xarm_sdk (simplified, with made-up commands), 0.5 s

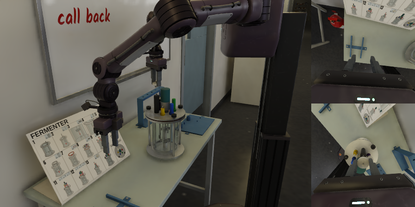R 427 -31 373, 0 1 -100, 65 -76 0, 34. L 537 349 239, 0 0 -100, -29 -96 0, 44. Base. Camera 252 1108 691, 15 -93 -34, -99 -15 -2
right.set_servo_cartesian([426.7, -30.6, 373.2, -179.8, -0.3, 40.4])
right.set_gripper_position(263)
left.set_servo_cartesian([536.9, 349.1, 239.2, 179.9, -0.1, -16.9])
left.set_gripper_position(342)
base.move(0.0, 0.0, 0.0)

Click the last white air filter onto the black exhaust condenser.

right.set_servo_cartesian([426.8, -30.4, 343.8, -179.9, 0.2, 39.9])
right.set_gripper_position(187)
left.set_servo_cartesian([536.7, 349.1, 239.2, 179.9, -0.1, -16.9])
